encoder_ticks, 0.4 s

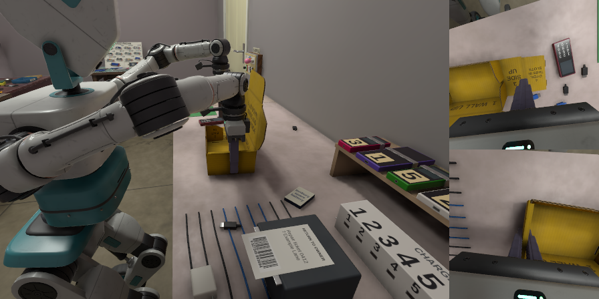R joints 114 11 -107 78 -65 84 -117, 489 -23 23, 0 0 -100, 1 100 0, 10. L joints 127 48 -114 88 114 -96 36, 481 295 93, 0 -1 -100, 1 100 -1, 0. Torso joints 246. Camera 405 -637 405, 8 89 -46, 100 -10 -1
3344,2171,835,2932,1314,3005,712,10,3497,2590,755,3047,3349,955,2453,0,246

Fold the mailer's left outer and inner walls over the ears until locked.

3336,2171,829,2935,1307,2997,710,0,3457,2675,733,2993,3278,965,2319,0,246
